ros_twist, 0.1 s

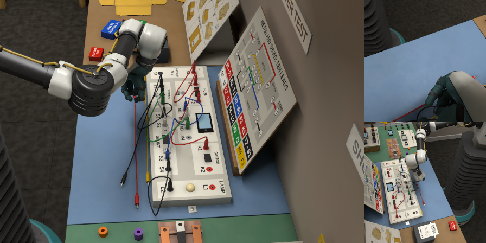R 286 -514 119, -46 -23 -85, 46 77 -45, 8, tips 17 30 106, 18 64 108, 7 44 75, -10 40 66, -21 40 59. Base. Camera -770 -922 1131, 70 17 -69, 27 -96 3

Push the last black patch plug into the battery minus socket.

twist: {linear: {x: -0.144, y: 0.007, z: -0.034}, angular: {x: 0.44, y: 0.30, z: 0.49}}
gripper: {position: 0.008}
thumb: {thumb_x: 0.000, thumb_y: 0.000, thumb_z: 0.000}
index: {index_x: 0.000, index_y: 0.000, index_z: 0.000}
middle: {middle_x: 0.000, middle_y: 0.000, middle_z: 0.000}
ring: {ring_x: 0.000, ring_y: 0.000, ring_z: 0.000}
little: {little_x: 0.000, little_y: 0.000, little_z: 0.000}
cmd_vel: {linear: {x: 0.000, y: 0.000}, angular: {z: 0.00}}
